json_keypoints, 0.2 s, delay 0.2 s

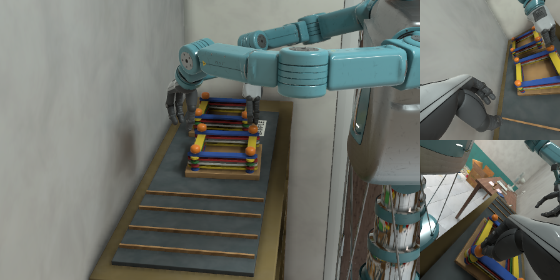R 409 -127 115, 0 0 -100, 3 100 0, 0, tips 14 41 124, 23 48 125, 7 51 125. L 564 159 220, -1 0 -100, -64 77 0, 36, tips 15 -21 124, 24 -72 126, 6 -72 125. Base. Camera 317 1619 834, 11 -91 -41, -99 -12 -1
{"right": {"points": [408.7, -126.9, 235.2, 409.0, -137.0, 115.2, 409.6, -117.0, 115.2], "thumb": [14.4, 40.7, 124.3], "index": [23.4, 47.8, 124.8], "middle": [6.6, 50.9, 125.1]}, "left": {"points": [565.0, 159.1, 339.8, 546.1, 180.1, 219.8, 581.7, 137.2, 219.7], "thumb": [14.7, -21.3, 124.4], "index": [24.2, -72.2, 125.5], "middle": [6.5, -71.9, 125.0]}, "base": [0.0, 0.0, 0.000]}

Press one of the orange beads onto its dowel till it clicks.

{"right": {"points": [408.3, -127.6, 221.2, 408.6, -137.7, 101.2, 409.2, -117.7, 101.2], "thumb": [15.0, 45.1, 123.0], "index": [23.6, 48.2, 124.6], "middle": [6.4, 49.4, 124.3]}, "left": {"points": [565.0, 159.1, 339.8, 546.0, 180.1, 219.9, 581.7, 137.1, 219.7], "thumb": [14.9, -21.1, 124.4], "index": [24.1, -72.3, 125.5], "middle": [6.5, -72.0, 124.9]}, "base": [0.0, -0.1, 0.000]}
